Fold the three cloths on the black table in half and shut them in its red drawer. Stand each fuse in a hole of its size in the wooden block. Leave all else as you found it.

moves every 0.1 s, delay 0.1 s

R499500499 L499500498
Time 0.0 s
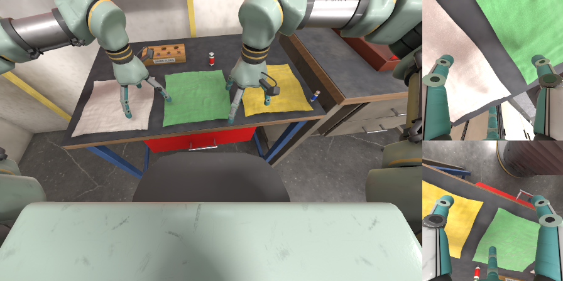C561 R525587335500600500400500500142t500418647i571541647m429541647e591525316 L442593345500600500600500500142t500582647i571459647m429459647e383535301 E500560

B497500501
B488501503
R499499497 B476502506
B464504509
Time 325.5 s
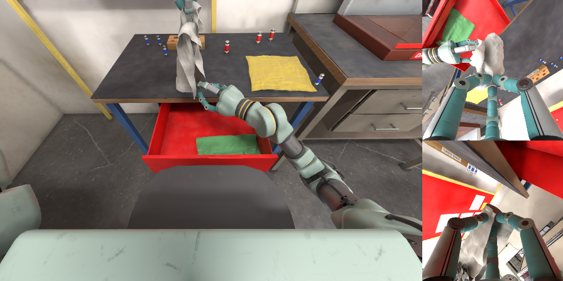C556 R491577353424505564436500423017t500483647i514508647m486508647e584615288 L485524353500596526403493525003t500510645i509496644m492495644e427490300 E500555

Rt500505500i495497499m505497499
Rt500505500i495497500m505497500
Rt500505500i496498500m504498500
Rt500506500i495497500m504497500
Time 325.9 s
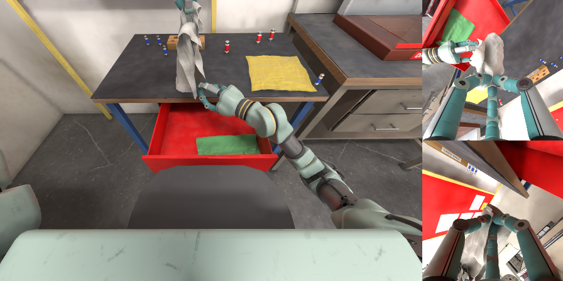C556 R491577353424505564436500423004t500489647i508505647m492505647e584615288 L485524353500596526403493525003t500510645i509496644m492495644e427490300 E500555

Rt500507499i494496499m505496499
Rt500502499i493495499m506496499
Rt500504498i494495498
Rt500510496i491493494m508494495
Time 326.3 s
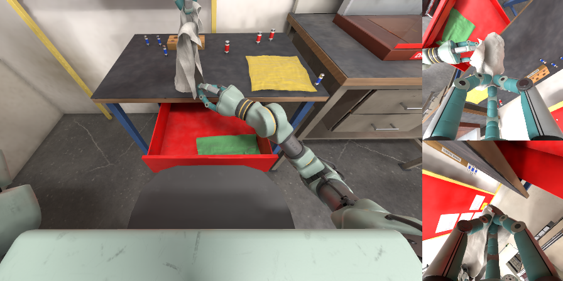C556 R491577353424505564436500423001t500490649i506505649m494505648e584615288 L485524353500596526403493525003t500510645i509496644m492495644e427490300 E500555

Rt500516492i486491489m514491490
Rt500519491i481488486m518489487
Rt500518491
hold
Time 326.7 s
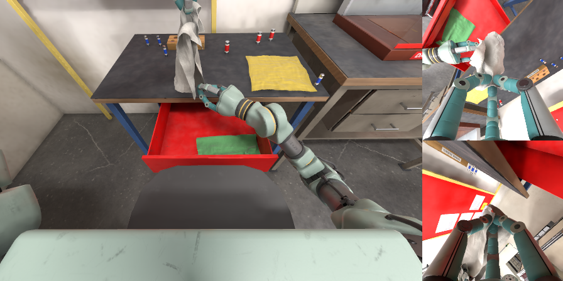C556 R491577353424505564436500423000t500491648i505505649m495505648e584615288 L485524353500596526403493525003t500510645i509496644m492495644e427490300 E500555

hold
hold
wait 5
R502497497499499497500t500519490i479486485m520487486 L494503498500501499500
R506494495498498493500t500520489i478485483m521486484 L489506497500503498500
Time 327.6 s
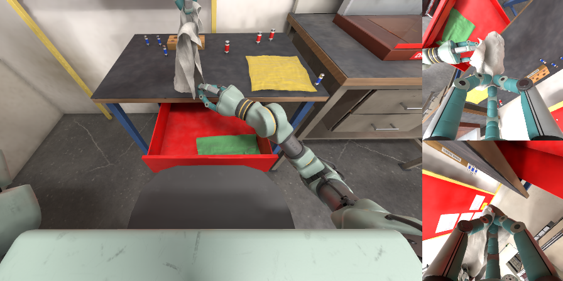C556 R491577353424505564436500423000t500491648i505506649m495505648e584615288 L485524353500596526403493525003t500510645i509496644m492495644e427490300 E500555

R513489493496496488500 L483510497501506497500
R517485490495494485500 L478513497501508496500
R522481489493493481500 L474515497501510495500
R524478488492492479500 L474516497501512494500
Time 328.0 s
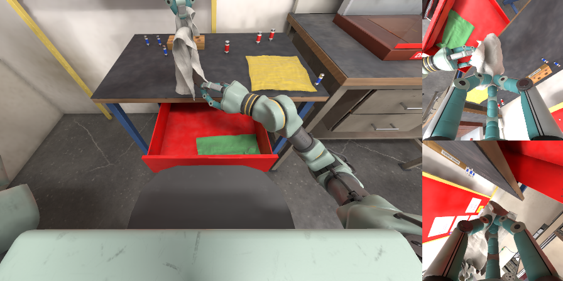C556 R494575352422515561438503421000t500491648i505506649m495505648e591607292 L481526353504596527405495530003t500510645i509496644m492495644e420493300 E500555

R525476488492491477500 L476516496501512493500
R524475488492491477500 L480515496501513493500
R524473489491491476500 L483515495501513493500
R524471489491491476500 L486514495501513493500
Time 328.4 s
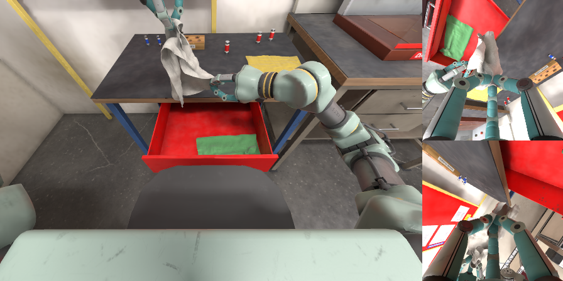C556 R503569348424538552447510416000t500491648i505506649m495505648e602584300 L474531352514595527409501542003t500510645i509496644m492495644e407500301 E500555

R524469490491491476500 L487513495501513493500
R523468490491491477500 L489512495502514493500
R520467490491491477500 L490512495502514493500
R518466490491491477500 L492511494501514492500
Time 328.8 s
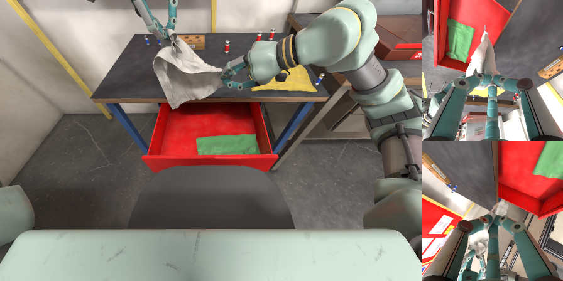C556 R511561345432561540459514410000t500491648i505506649m495505648e606562305 L471536351525594525417507555003t500510645i509496644m492495644e398507300 E500555

R514465491492491477500 L494511494501514492500
R510463491492491477500 L496510494501514492500
R507461491492491476500 L499511494502515492500
R505459491491491476500 L501511493502516491500
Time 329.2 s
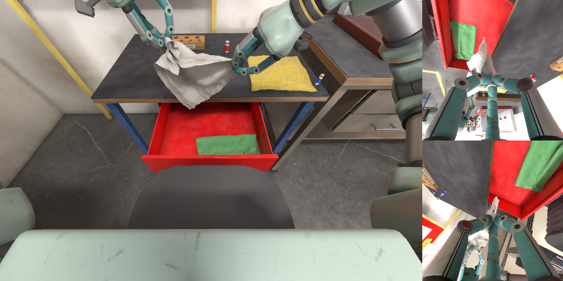C556 R517550342447580528472514405000t500491648i505505649m495505648e602540307 L469539350536591522427513567003t500509645i509496644m492495644e392514300 E500555

R503457491491491476500 L504511492502517491500t500489494
R502456492491491477500 L507510492502517491500
R500455492492492478500 L509508492502517491500
R498454493493492479500 L510506492501516491500
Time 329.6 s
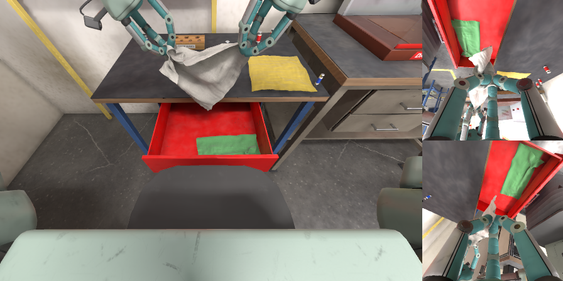C556 R518535342467593514485510402000t500491648i505505649m495505648e591515310 L469540351548586516442518580003t500509645i509496644m492495644e386519303 E500555

R496454493494493481500m521486484 L511504492501516492500
R494454494495494484500 L513503492501515492500
R493457495496495486500 L514502491502514492500
R492461496496496489500 L514502492502512493500
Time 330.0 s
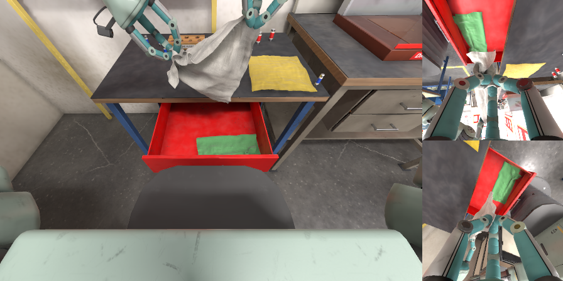C555 R521519342488599505495504400000t500491648i505505649m495505648e580492305 L476540349558581508458521588003t500509645i509496644m492495644e389522305 E500555

R492468497497497491500 L512501493501510494500
R493475497498497493500 L509501494501508496500
R495484498
R497492498 L503500497
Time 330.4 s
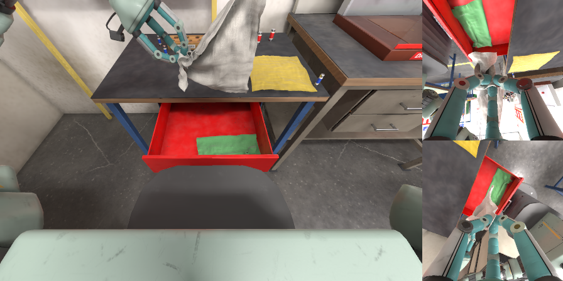C555 R519508341498600500499500400000t500491648i506505649m495505648e566480298 L481540347564577502471522593003t500509645i509495644m491495644e391525307 E500555

L501499498500501499500
hold
hold
hold
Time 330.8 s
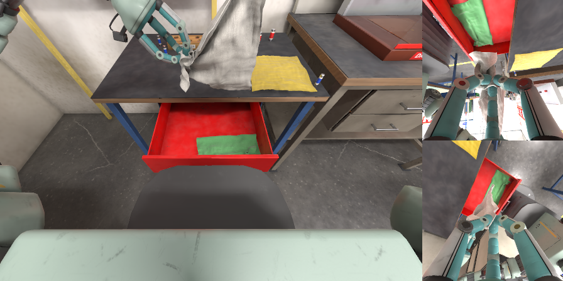C555 R519506341500600500501500400000t500491648i506505649m495505648e563478296 L482540347564576500473522594003t500509645i509495644m491495644e391526308 E500555

hold
Lt500492495i489506493m511506493
Lt500504499i500499498m499500498
Lt500516502i513492502m487493502
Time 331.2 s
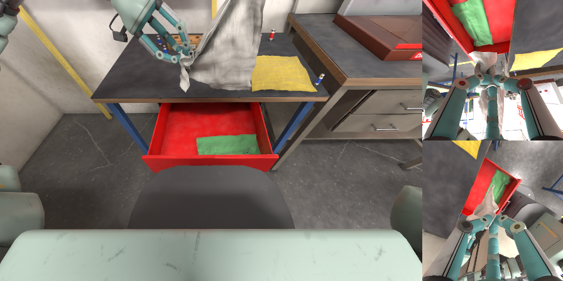C555 R519506341500600500501500400000t500491648i506505649m495505648e563478296 L482540347565576500473522594003t500509645i509495644m491495644e391526308 E500555

Lt500519503i516490503m484490503
Lt500516502i516490503m484490503
Li508495502m492495502
Lt500502500
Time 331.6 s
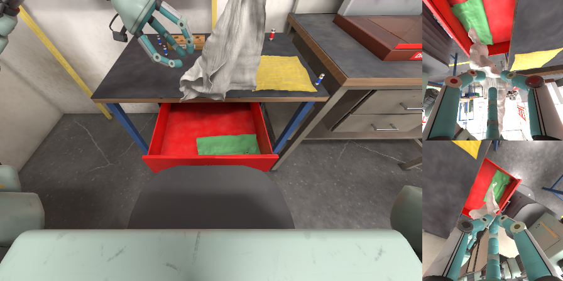C555 R519506341500600500501500400000t500491648i506505649m495505648e563478296 L482540347565576500473522594036t500527647i522487646m478487646e391526308 E500555

hold
hold
hold
hold
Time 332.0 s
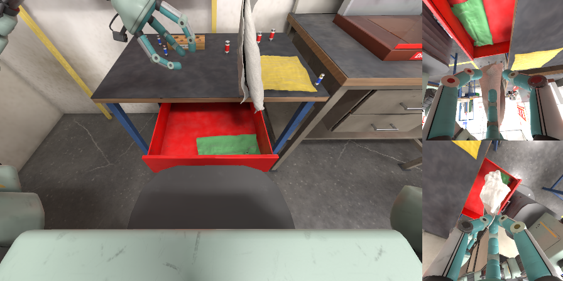C555 R519506341500600500501500400000t500491648i506505649m495505648e563478296 L482540347564576500473522594042t500529647i525485647m475485647e391526308 E500555

hold
hold
hold
L492501498502500498500
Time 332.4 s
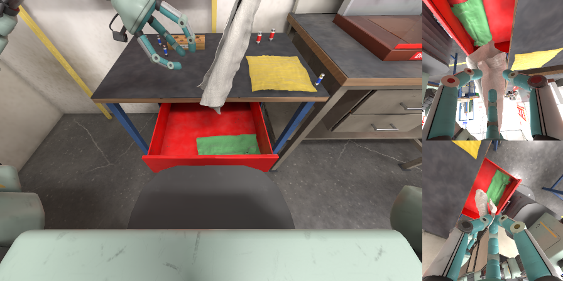C555 R519506341500600500501500400000t500491648i506505649m495505648e563478296 L482540347565576500473522594042t500529647i525485647m475485647e391526308 E500555

L485502497504499495500
L475504496507498492500
L470507495508497489500
L473511493511496485500
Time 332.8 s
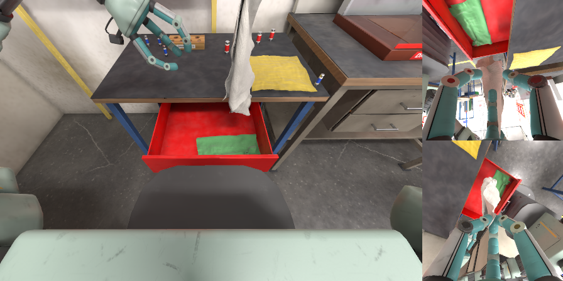C556 R517510337500600500500500400000t500491648i506505649m495505648e562482292 L477545343567574503474520594042t500529647i525485647m475485647e385533302 E500555

L481515491512496483500
L489520489513495482500
L495525489513495482500
L499530488513495482500
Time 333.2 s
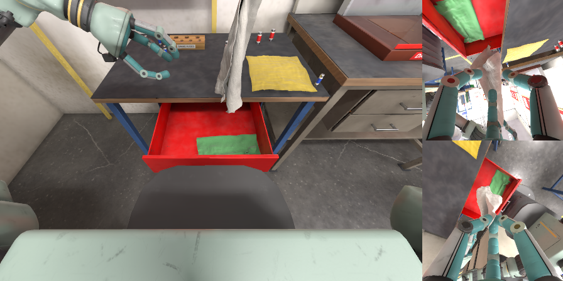C555 R519506341500600500501500400000t500491648i506505649m495505648e564478296 L472544345578560515472513595042t500529647i525485647m475485647e375540295 E500555

L502535487513495482500
L504537487512496483500
L506537488512496484500
L507532490510497487500e495530485
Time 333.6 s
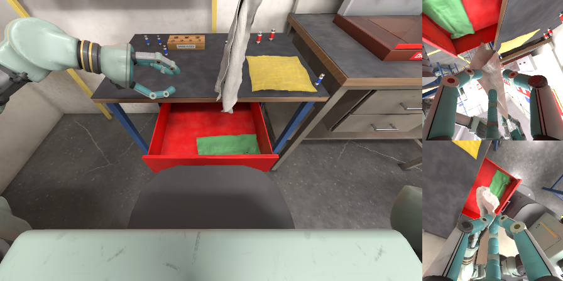C555 R519506341500600500501500400000t500491648i506505649m495505648e564478297 L473554342587541527468505595042t500529647i525485647m475485647e367554285 E500555

L507526491508498490500
L504516494505498493500
L502509496
hold
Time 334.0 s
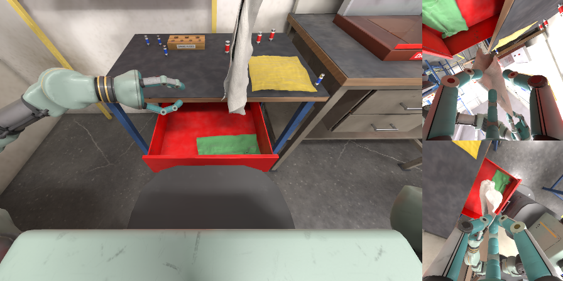C557 R520511337500600500501500400000t500491648i506505649m495505648e565483293 L476568335590527534465500594042t500529647i525485647m475485647e366568273 E500555

hold
hold
hold
hold
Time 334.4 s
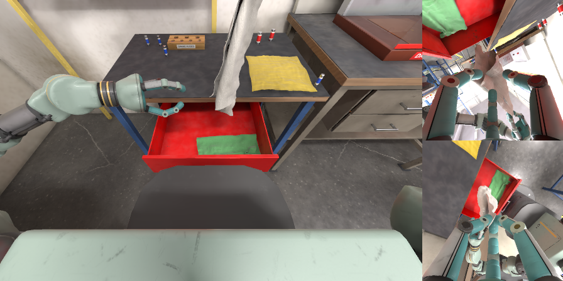C557 R520511337500600500501500400000t500491648i506505649m495505648e565483293 L477569335590526535464500593042t500529647i525485647m475485647e366568273 E500555

hold
L499500500
hold
hold
